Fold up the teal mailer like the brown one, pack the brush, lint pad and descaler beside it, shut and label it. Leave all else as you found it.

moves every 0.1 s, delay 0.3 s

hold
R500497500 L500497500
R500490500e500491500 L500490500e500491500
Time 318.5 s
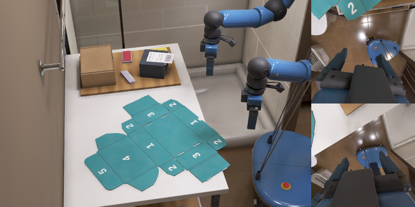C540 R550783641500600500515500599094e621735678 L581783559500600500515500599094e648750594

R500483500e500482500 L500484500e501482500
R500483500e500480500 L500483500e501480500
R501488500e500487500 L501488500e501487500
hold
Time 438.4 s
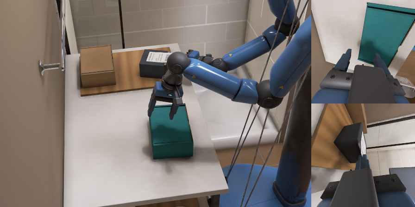C540 R509780658415514552488401507001e626734646 L496768549472596498596528508070e587736538

R500483500
R500477500
R501475500 L501499500500500500492
R501475500
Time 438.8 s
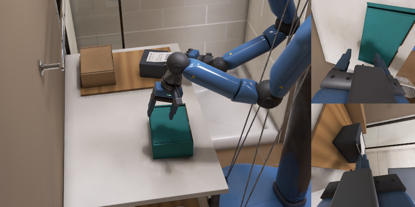C540 R508778658416514552487401506000e627733646 L496768549472596498596528508064e587736538

R500478500 L500500500500500500492
R500487500 L500500500
L500500500500500500492
R500499500
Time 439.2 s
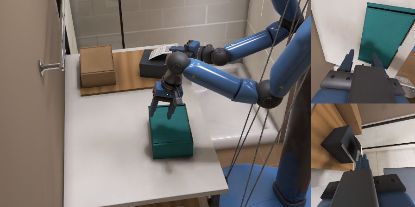C540 R509767658416515551487401508000e631731647 L496768549472596498596528508047e587736538

L500500500500500500492
hold
L500499500500500500492
hold
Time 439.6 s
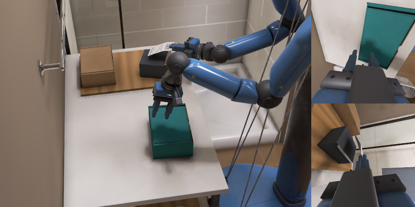C540 R509765659416515551487401508000e632731647 L496768549472596498596528508031e587736538

L500500500500500500492
hold
L500500500500500500495
hold
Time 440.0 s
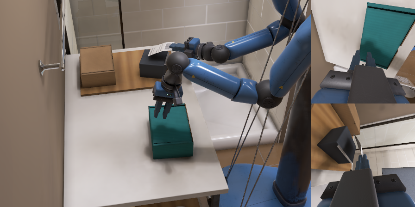C540 R509765658416515551487401508000e632731647 L496768549472596498596528508015e587736538

L500499500500500500497
hold
L500500500
R498500490500494499500
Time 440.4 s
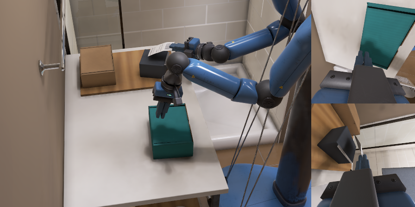C540 R509765658416515551487401508000e632731647 L496768549473596498596528508000e587736538

R495500471499483498500
R494500458499476498500
R494501453499473498500
R495501451498473498500
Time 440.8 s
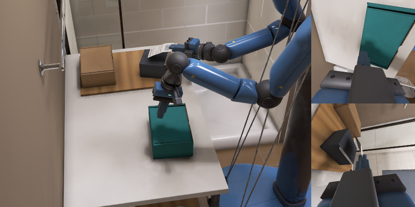C540 R508765655412516545485401507000e632730648 L496768549473596498596528508000e587736538

R496501449498473498500
R496501448498472499500
R496501448499472500500
R497501448499473500500
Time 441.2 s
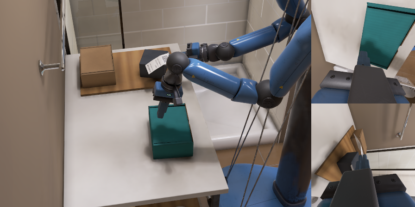C540 R506766634402520507480402503000e636728649 L496768549473596498596528508000e587736538

R498500449498473500500
R498500450499472501500
R499501451500472501500
R500501453499473501500
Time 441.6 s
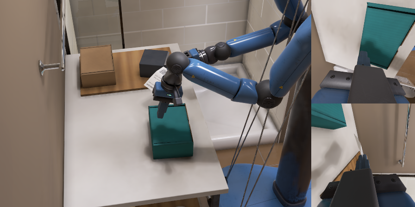C540 R505766611408520467480402496000e634729645 L496768549473596498596528508000e587736538

R501501455499473501500
R501501457500472502500
R501501458501472502500
R502500459501473502500
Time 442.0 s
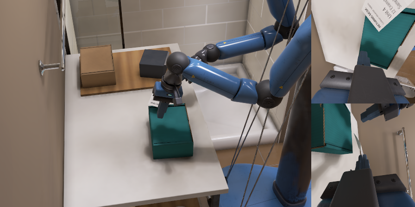C540 R504766593425518437484402491000e625735642 L496768549473596498596528508000e587736538

R502500461501473501500
R501506472501479500500 L502499502500500502500
R500516488500490500500 L505499505500500506500
R500521501499497501500 L510501505499501506500
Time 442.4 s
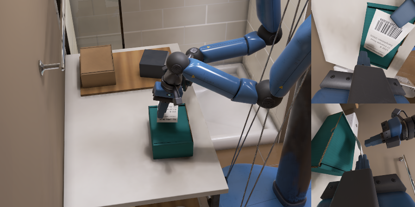C540 R505767574456517412492401485000e608740640 L496768549473596498596528508000e587736538

R501521507498499501500 L515504502499501503500
R500521508496500501500 L516507499500500501500
R499522508496501501500 L515509498
R499517505497500501500 L512513499
